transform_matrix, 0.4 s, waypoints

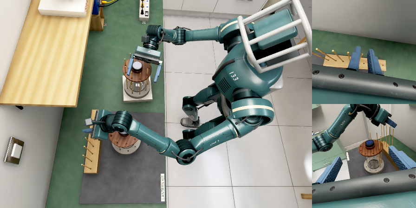R 512 72 1206, 20 94 -28, 98 -21 0, 110. L 723 297 1140, 74 -3 -67, -5 -100 0, 18. Base. Camera 499 523 1972, -6 -39 -92, -100 -4 9
right matrix: 0.059 0.979 0.197 0.512 0.270 -0.206 0.941 0.072 0.961 -0.002 -0.276 1.206; gripper: 0.110
left matrix: 0.668 -0.046 0.742 0.723 -0.030 -0.999 -0.034 0.297 0.743 0.000 -0.669 1.140; gripper: 0.018
base: 0.000 0.000 0.000

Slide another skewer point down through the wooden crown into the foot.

right matrix: 0.059 0.979 0.197 0.512 0.270 -0.205 0.941 0.071 0.961 -0.002 -0.276 1.206
left matrix: 0.667 -0.037 0.744 0.729 -0.024 -0.999 -0.028 0.299 0.745 0.001 -0.667 1.104
